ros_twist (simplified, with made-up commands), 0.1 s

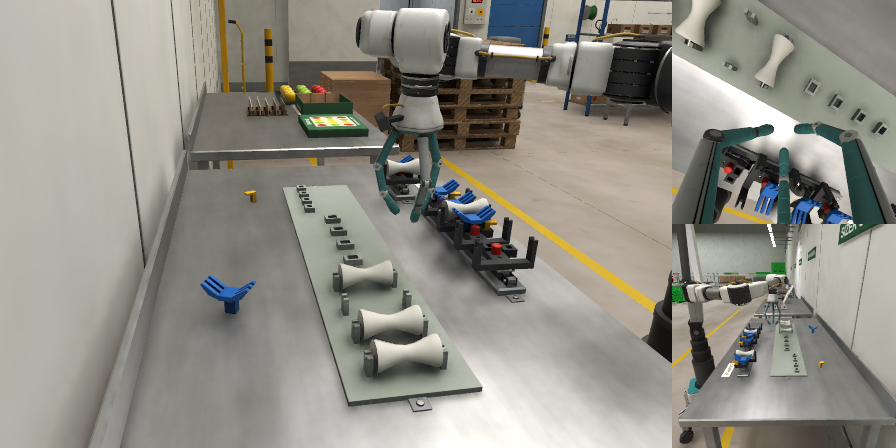R 525 -289 115, -4 -5 -100, -39 -92 6, 36, tips 0 -24 200, 21 12 200, -21 12 199. Base. Camera 1128 384 438, -52 -77 -37, -84 55 2

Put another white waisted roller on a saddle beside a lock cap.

twist: {linear: {x: 0.201, y: 0.042, z: -0.073}, angular: {x: 0.12, y: -0.02, z: 0.00}}
gripper: {position: 0.036}
thumb: {thumb_x: 0.000, thumb_y: 0.000, thumb_z: 0.000}
index: {index_x: 0.000, index_y: 0.000, index_z: 0.000}
middle: {middle_x: 0.000, middle_y: 0.000, middle_z: 0.000}
cmd_vel: {linear: {x: 0.000, y: 0.000}, angular: {z: 0.00}}
